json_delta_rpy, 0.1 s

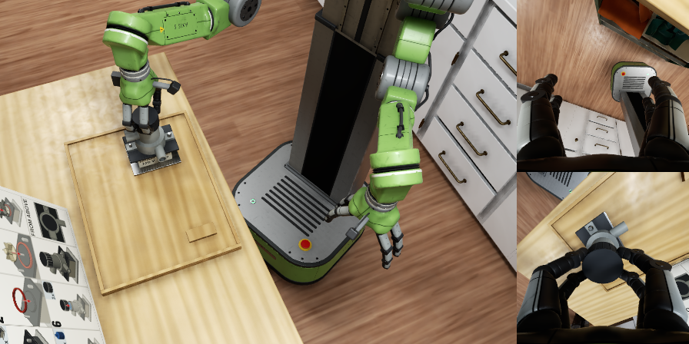R 486 -189 165, 0 0 -100, 84 55 0, 39, tips 19 -28 145, 18 27 146, -18 28 146, -18 -28 145. L 365 342 147, 0 0 -100, 0 -100 0, 126, tips 18 74 147, 18 -74 147, -18 -74 147, -18 74 147. Base. Camera 889 462 1114, -42 -33 -84, -68 73 5

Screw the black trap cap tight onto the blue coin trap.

{"right": {"rotation": {"roll": 0.2, "pitch": 0.0, "yaw": -11.3}, "grip": 0.19}}
